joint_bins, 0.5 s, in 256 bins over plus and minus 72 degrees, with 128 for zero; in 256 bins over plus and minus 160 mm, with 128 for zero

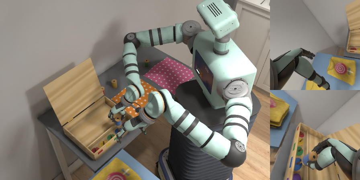R joints 81 36 -88 101 66 -89 124, 508 -43 117, 0 0 -100, 100 -8 0, 26, tips 13 18 104, 18 57 105, 3 57 105. L joints 79 78 -43 107 110 -104 81, 515 276 410, 0 0 -100, -100 0 0, 81, tips 13 10 103, 18 -89 104, 3 -90 105. Torso joints 280. Base. Camera 673 897 1332, -18 -66 -72, -96 28 -1

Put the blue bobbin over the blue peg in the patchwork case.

123 124 125 122 121 133 127 37 128 128 128 128 128 128 128 128 128 128 128 128 128 128 128 128 255 128 128 128 128 128 128 128 128 128 128 128 128 128
